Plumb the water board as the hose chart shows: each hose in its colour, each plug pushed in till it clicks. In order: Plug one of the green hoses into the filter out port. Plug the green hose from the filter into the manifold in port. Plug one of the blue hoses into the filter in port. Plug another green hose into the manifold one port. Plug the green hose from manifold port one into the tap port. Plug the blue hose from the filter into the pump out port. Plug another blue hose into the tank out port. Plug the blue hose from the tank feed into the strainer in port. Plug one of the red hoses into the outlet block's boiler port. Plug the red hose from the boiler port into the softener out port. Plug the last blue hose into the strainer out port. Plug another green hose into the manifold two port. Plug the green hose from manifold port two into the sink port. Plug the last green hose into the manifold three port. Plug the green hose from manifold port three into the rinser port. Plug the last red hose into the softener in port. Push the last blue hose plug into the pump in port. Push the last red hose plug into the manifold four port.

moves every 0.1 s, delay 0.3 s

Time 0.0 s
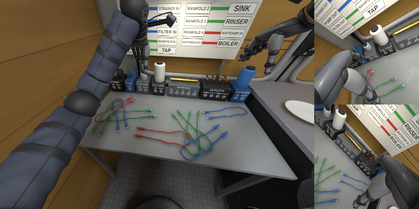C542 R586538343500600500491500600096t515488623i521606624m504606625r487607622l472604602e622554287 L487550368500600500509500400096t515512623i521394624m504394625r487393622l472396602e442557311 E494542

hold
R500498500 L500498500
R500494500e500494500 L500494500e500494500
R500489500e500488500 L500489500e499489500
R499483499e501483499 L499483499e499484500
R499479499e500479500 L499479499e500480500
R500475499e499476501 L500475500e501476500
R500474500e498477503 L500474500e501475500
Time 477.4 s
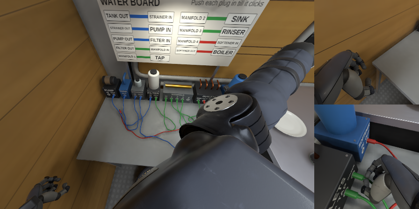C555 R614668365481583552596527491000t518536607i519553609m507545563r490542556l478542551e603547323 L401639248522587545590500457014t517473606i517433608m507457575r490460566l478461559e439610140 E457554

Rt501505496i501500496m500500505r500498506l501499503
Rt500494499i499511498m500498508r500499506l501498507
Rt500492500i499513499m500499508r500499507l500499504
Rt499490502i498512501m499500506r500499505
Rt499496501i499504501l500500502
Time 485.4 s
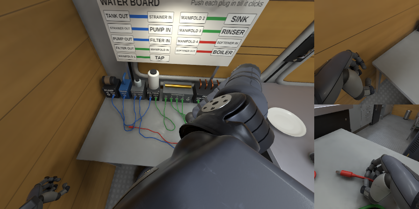C555 R582677301549587508517500402000t518535606i520554607m506544566r490542558l478541553e589571334 L401640248522587545590500457014t517473606i517433608m507457575r490460566l478461559e439610140 E457554

R520502504500494500500t500500499i500499500r500499503
R513503503500496500500t500500499r500500502l500500501
R507504502t500504500i500496500r500500502
Ri500495500
R500502500t500504500i500495500
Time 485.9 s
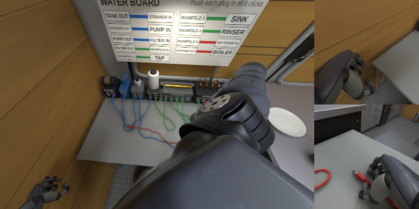C555 R592678303548587513527500404015t517526606i517568608m506544574r490540565l478539559e592569333 L401640248522587545590500457014t517473606i517433608m507457575r490460566l478461559e439610140 E457554

Ri501495500
Ri501495500
Rt500502500i501495500
Rt500499500i500499500
Rt500503499i500497498m500500498r500500498l501500498
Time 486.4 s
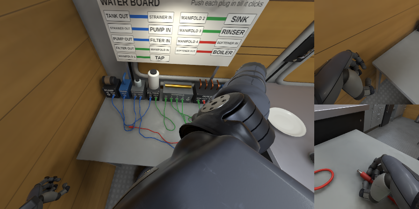C555 R594679303548587514529499404007t518531606i518561608m506544574r490540566l478539560e592569333 L401640248522587545590500457014t517473606i517433608m507457575r490460566l478461559e439610140 E457554

Rt500507497i501494496m500500497r500500497
R500501500t500506498i501495497r500500498
R500499500501501500500t500501500i500499500m500500501r500500501l500500501
R500498500500503500500t500497501i500501501m500500502r500500502
R499498499500509500500t500495501i500503500m500500502
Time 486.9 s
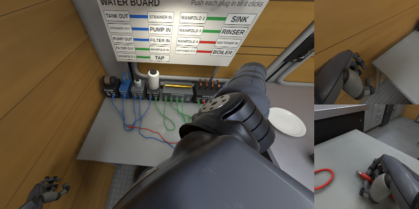C555 R594679303548587514529499404004t518532605i518559607m507544572r491540565l479539558e592569333 L401640248522587545590500457014t517473606i517433608m507457575r490460566l478461559e439610140 E457554

R498499500500515500500t500494500i500504500
R498501500500515500500t500495500i500505500
R499502500500513500500t500504501i500496501m500500501
R499502500500508500500t500505500i500495500
Rt500504500i500495500
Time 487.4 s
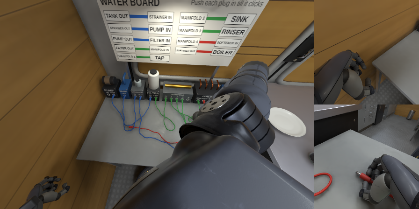C555 R593678303550586506513500401011t518527606i518563607m507544574r491540566l479539559e593567333 L401640248522587545590500457014t517473606i517433608m507457575r490460566l478461559e439610140 E457554

Rt499503500i500495500
R500501500t499498500i500498500
Rt500502499i501497499m500500499r499500499
Rt500507497i501494496m500500497r499500497l500500498
Rt501510496i502491495r500500497l501500497
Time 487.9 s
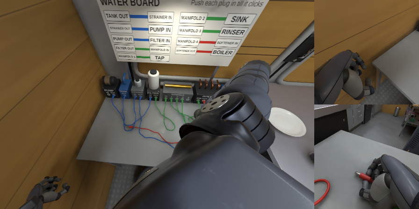C555 R593679303550586502503500400006t518531606i518559608m507544574r491540566l479539559e593566333 L401640248522587545590500457014t517473606i517433608m507457575r490460566l478461559e439610140 E457554

R500501500t500509496m500500497r500500497
Ri501491496m500500497r500500497l501501497
Rt500507497m500500497r500500497
Rt501507497m500500497r500500497l500500498
Rm500500497r500501497l500500498
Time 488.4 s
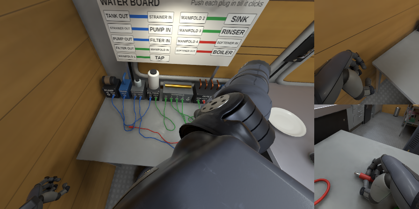C555 R593679303550586502503500400003t518533605i520558607m507544571r490540563l479539557e593566333 L401640248522587545590500457014t517473606i517433608m507457575r490460566l478461559e439610140 E457554

R499498500t501509495i502489494m500500497l500500498
R499487500t501511494i503487493m500500497r500501498l500501498
R502473500500499500500t500509496i502488494m500500497r500501498
R507462500500497500500t500505498i501492496m500501498l500501499
R515459499500493500500t500503499i501493497m500501498r499501499l500501499
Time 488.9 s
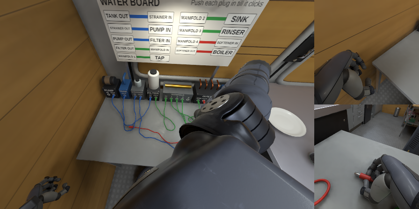C555 R593678303550587502504500400002t518534605i518558608m507544566r490541558l479540553e594564332 L401640248522587545590500457014t517473606i517433608m507457575r490460566l478461559e439610140 E457554

R529465500500485500500t501505497i502492495r499501499
R542473501500477500500t501507496i502490494r500501499e513469482
R551482501500473500500t501504498i502493496r500501499
R553489502500472500500
R550492506499471499500t501506497i502491495
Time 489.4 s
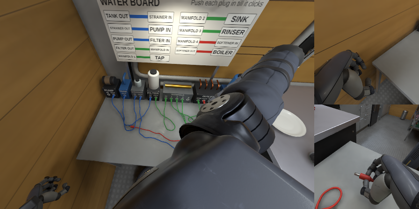C555 R603659303549587511521500402003t518534606i518558608m507545562r490542556l478541551e602545324 L401640248522587545590500457014t517473606i517433608m507457575r490460566l478461559e439611140 E457554

R542495513499470499500t500507496i501490494
R532499523498471498500t501509495i501489493
R522503533497471497500t501510495i502488493
R513507542496471496500t501511494i503487492
R506509548496472496500
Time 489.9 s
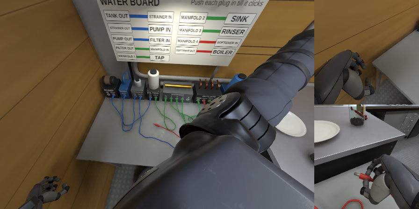C555 R627653307538587532565499424003t518534606i519558608m507545562r490543556l478541551e603538322 L401640248522587545590500457014t517473606i517433608m507457575r490460566l478461559e439610140 E457554

R503511551496474496500
R503512550497476495500
R503513547498481496500
R503515542498487497500
R503517537498493499500
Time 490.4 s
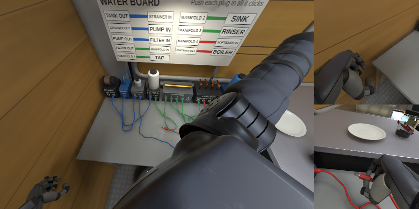C555 R633658333522588542596489473002t517534606i518558608m507545562r490543556l478541551e601543325 L401640248522587545590500457014t517473606i517433608m507457575r490460566l478461559e439610140 E457554

R502516533499497500500
R501514528499499500500
R501512522
R501506512t501507497i502490495
Rt501503498i501494497
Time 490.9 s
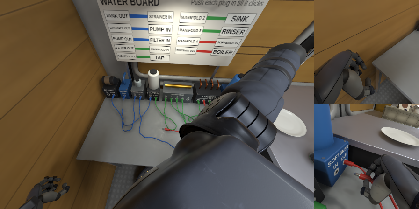C555 R635666353518589542598485491002t517534606i518558608m507545562r490543556l478541551e600550327 L401640248522587545590500457014t517473606i517433608m507457575r490460566l478461559e439610140 E457554

hold
hold
R500500506499498500500
R500501512498497500500
R500501511499498500500
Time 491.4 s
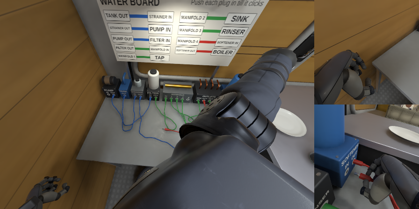C555 R635669359518589542598485491003t518534606i518558608m507545562r490543556l478541551e599554328 L401640248522587545590500457014t517473606i517433608m507457575r490460566l478461559e439610140 E457554

R500500507
R500499506
R501499506
hold
R500500502t500504498i501492496
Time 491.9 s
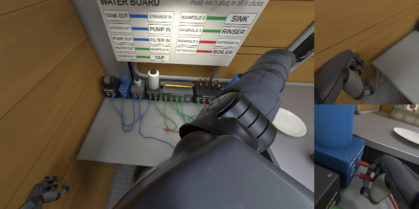C555 R635669363516590541599485494003t518534606i518558608m507545562r490543556l478541551e598554328 L401640248522587545590500457014t517473606i517433608m507457575r490460566l478461559e439610140 E457554

R499500503t501506497i502491495
Rt501507496i502490494
Rt501508496i502489494
R500500502t502510495i503487493
R499501499t502511495i503486492
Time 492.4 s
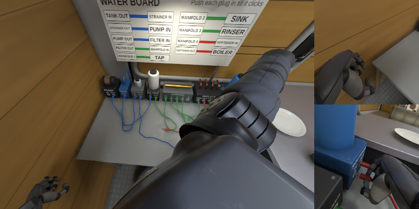C555 R636669365517590541599485494003t517534606i518558608m507545562r490543556l478541551e598555329 L401640248522587545590500457014t517473606i517433608m507457575r490460566l478461559e439610140 E457554

R499501496
R500500496500499500500t501509495i503489493
R501499498501499500500t500505498i501492496
R501500500t500504498i500493496
R501500501
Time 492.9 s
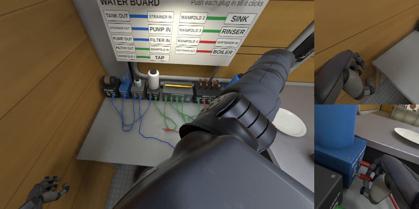C555 R635669363516590541599485494003t518534606i519557608m507545562r490543556l478541551e598554328 L401640248522587545590500457014t517473606i517433608m507457575r490460566l478461559e439610140 E457554

R500500504
R500500505
R500500503
Rt501505497i501492496
Rt502507496i501491495
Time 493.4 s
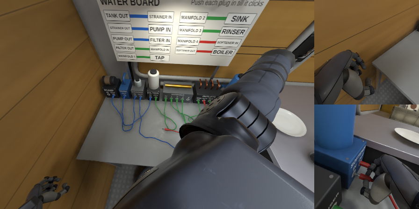C555 R636669364516589542599485495003t517534606i519558608m507545562r490543556l478541551e598555329 L401640248522587545590500457014t517473606i517433608m507457575r490460566l478461559e439610140 E457554

R499501503t502508496i502490494
Rt502510495i502488493
R499500499t502511494i502487492
R499500496
R500501496497503500500t502509496i502489494
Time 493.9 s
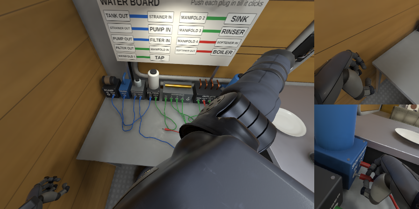C555 R636669365516589542599485495003t517534606i519558608m507545562r490543556l478541551e598555329 L401640248522587545590500457014t517473606i517433608m507457575r490460566l478461559e439610140 E457554

R500500499495506500500t501505497i497492496
R501500501497505500500t502504497i497494496
R501500501
R500500503i500494497
R501500504
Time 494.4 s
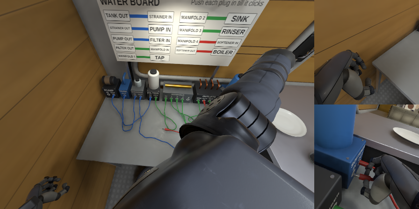C555 R635669364518591537598485490003t518534606i520558608m507545562r490543556l478541551e598554329 L401640248522587545590500457014t517473606i517433608m507457575r490460566l478461559e439610140 E457554

R501500503
Rt501505498i502492496
R500500503t501506497i502491495
Rt501508496i502490494
Rt502510495i502488493
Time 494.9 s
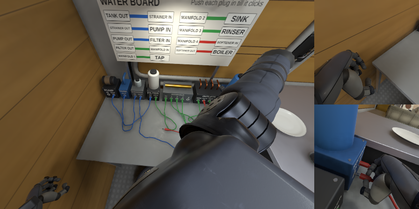C555 R636669365519591537598484489003t518534606i518558608m507545562r490543556l478541551e598555329 L401640248522587545590500457014t517473606i517433608m507457575r490460566l478461559e439610140 E457554

R499500499t502511494i502487492
R499500495i502487493
R499499491502498499500t502509495i500488493
R498499489504498499500t502506497i495492495
R499499492503499500500t503504497i494493496
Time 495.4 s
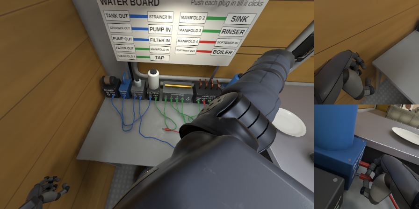C555 R636669364519591537598484489003t518534606i521558608m507545562r490543556l478541551e598555329 L401640248522587545590500457014t517473606i517433608m507457575r490460566l478461559e439610140 E457554

Ri497493496
Ri500494497
hold
R500500500500499500500
R501500502495493501500
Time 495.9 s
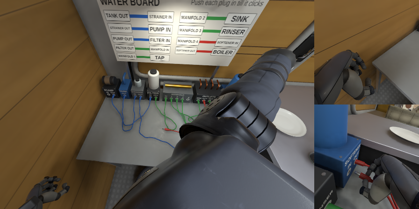C555 R635669361518589541598484491003t520533606i518558608m507545562r490543556l478541551e599554329 L401640248522587545590500457014t517473606i517433608m507457575r490460566l478461559e439610140 E457554

R501500504490489502500
R501500505493492501500
R500500504t499504498
R500500502
hold
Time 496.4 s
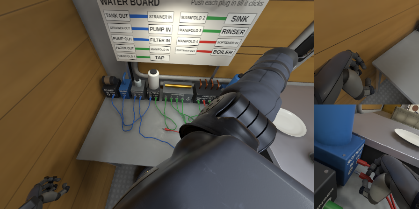C555 R635669362513593535599485502003t520533606i518558608m507545562r490543556l478541551e599552328 L401640248522587545590500457014t517473606i517433608m507457575r490460566l478461559e439610140 E457554

hold
R500500502
R501500504500499500500
R500500506
R500500506
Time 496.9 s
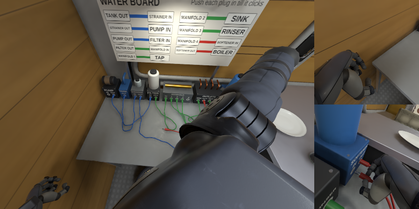C555 R635669362512593534599486504003t520533606i518558608m507545562r490543556l478541551e599552328 L401640248522587545590500457014t517473606i517433608m507457575r490460566l478461559e439610140 E457554

R500500504
R500499503500500500500t500505497i502492496
Rt500507496i502491495
Rt500508496i502490494
Rt500510495i502488493
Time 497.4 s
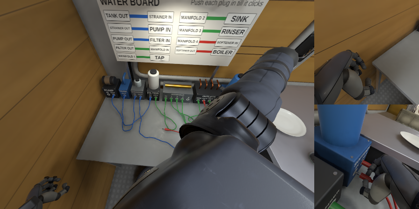C555 R636669365512593534599486504003t519533606i518558608m507545562r490543556l478541551e599553329 L401640248522587545590500457014t517473606i517433608m507457575r490460566l478461559e439610140 E457554

R499500499t500511494i502487492
R498500496t501511494
R498499496500502500500t501509495i500488493
R499498498500505500500t501505497i497492495
Rt501504498i497494496
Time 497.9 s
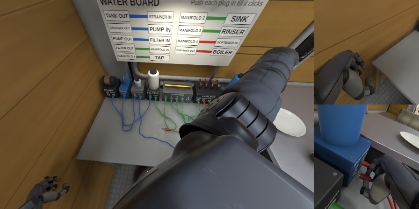C555 R635669364512593534599486504003t518534606i522558608m507545562r490543556l478541551e599552328 L401640248522587545590500457014t517473606i517433608m507457575r490460566l478461559e439610140 E457554

R500499499
hold
Ri501493497
hold
R500500501500501499500
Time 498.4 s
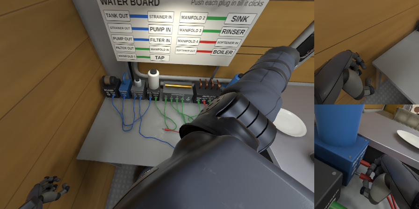C555 R635668363514593534599486500003t518534606i518558608m507545562r490543556l478541551e599552328 L401640248522587545590500457014t517473606i517433608m507457575r490460566l478461559e439610140 E457554

R501500503
R500500505
R500500506
hold
R500500501
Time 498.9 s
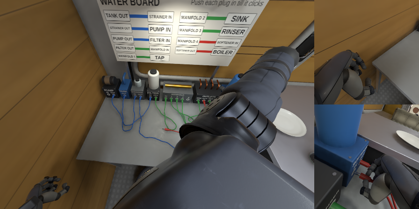C555 R635668364515593534599485499003t518534606i518558608m507545562r490543556l478541551e599552328 L401640248522587545590500457014t517473606i517433608m507457575r490460566l478461559e439610140 E457554

hold
R499500501
R500500501502500500500t500505497i501492496m500500501
R501501501509499500500t501509495i502489494
R502503502516498499500
R501502506512498500500t501510495i503488494
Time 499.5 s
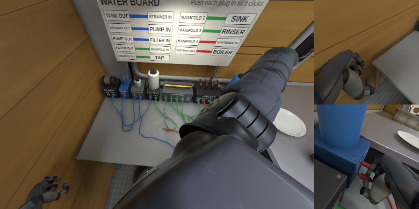C555 R635668365515593534599485499003t518534606i518558608m507545562r490543556l478541551e599553328 L401640248522587545590500457014t517473606i517433608m507457575r490460566l478461559e439610140 E457554

R500500510t501508496i502491495
R500499508t500503499i499496498
R499500501500501500500t501499500i496500499
R498500491500504499500t501497500i498502499
R498500484501507499500t500502500i500497498m500499511r500497510l501498509
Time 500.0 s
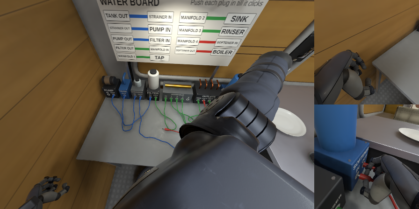C555 R636669368514586549599485499003t517534606i521558609m507545563r490543556l478541551e598556329 L401640248522587545590500457014t517473606i517433608m507457575r490460566l478461559e439610140 E457554

R499500487501505500500t499507498i501492497m500499509r500498508l501498507
R501499494t500511496i502489495m500500503r500500503l500499503
Rt501512494i502489494m500500497r500500497l500500498
Rt502512493r500500497
Rt502510495i502491494m500500497r500500497l501501498
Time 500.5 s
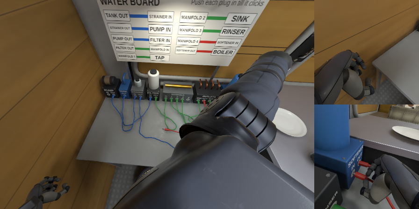C555 R635669363518585549598484491002t517534606i518557608m507544572r490540563l479539558e598556329 L401640248522587545590500457014t517473606i517433608m507457575r490460566l478461559e439610140 E457554

R500500502t501511495i502490494m500500497l501501498
R500500505t501510495m500500497r500501497l501501498
R500499510t502512494i503488493m500500497l500501498
R499499514t503514492i503486491r500501498l500500498
R499500517t503517490i504484490m500501498l500501498
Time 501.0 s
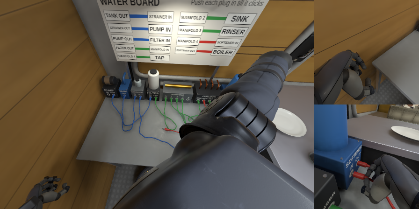C555 R635669363518586549598484492000t517537606i519555607m507544566r490541559l479540554e598556329 L401640248522587545590500457014t517473606i517433608m507457575r490460566l478461559e439610140 E457554

R499500516t503519488i504482488r500501499l500501499
R499499512t504521487i505480486
R499499504t504521486i505479485 L500500502
R500499497t504521485
R500500497t504521485i505478484
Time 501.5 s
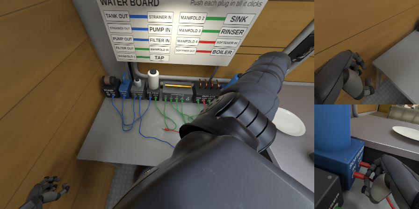C555 R635669366518586548598484491000t517537606i519556607m507545563r490542556l478542551e598557330 L401640249522587545590500457014t517473606i517433608m507457575r490460566l478461559e439610141 E457554

R499500497
R500499497
L500500500
Rt504522485
Rt503515490i503485489m500500502r500500502l500499501
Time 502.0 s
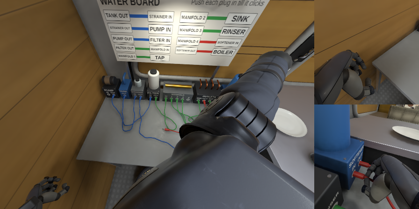C555 R635669363518585549598484491000t517538606i519555608m507545563r490543556l478542551e598556329 L401640248522587545590500457014t517473606i517433608m507457575r490460566l478461559e439610139 E457554

Rt501502498i500499497m499499507r500499504l501497503
Rt501492501i499510499m499499507r500499506l501498507
Rt500490502i498511500r500499504
R500499498500501500500t500489502i499510501m500500502l500500504
Rt500496500i500504501m500500502r500500502
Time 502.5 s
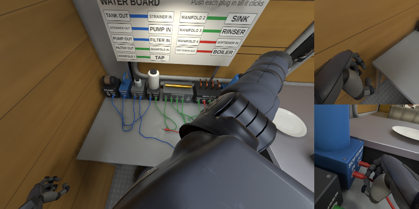C555 R635669363518585549598484492000t517538606i519555608m507544566r490542558l478540553e598556329 L401640248522587545590500457014t517473606i517433608m507457575r490460566l478461559e439610140 E457554

R500500500t500500499i500501500m500500502l500500501
Ri500499500m500500503r500500502l500500501
R500500500r500500502 L500500499
R499498499m500500502
R496488493r500499501
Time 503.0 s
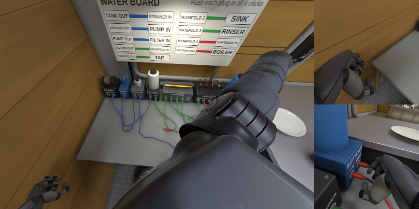C555 R635669363518585549598484491013t518528607i518567608m506544572r490541564l479539559e598556329 L401640248522587545590500457014t517473606i517433608m507457575r490460566l478461559e439610140 E457554

R492477486500499500500
R481472481
R468472479500498501500t500498500i500502500
R455479481500497502500 L499500500
R446486484500497502500
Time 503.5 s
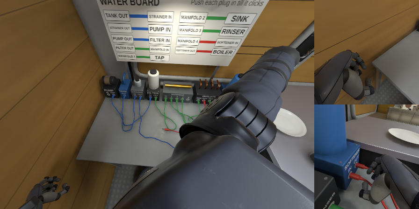C555 R634663360518586549598484491011t518528607i518566608m506543574r490540566l479539560e599550328 L401640248522587545590500457014t517473606i517433608m507457575r490460566l478461559e439610139 E457554

R441490486500497503500
R440492486501496503500
R439493485501496502500
R438493485500496502500 L500500500
R438493486500497503500
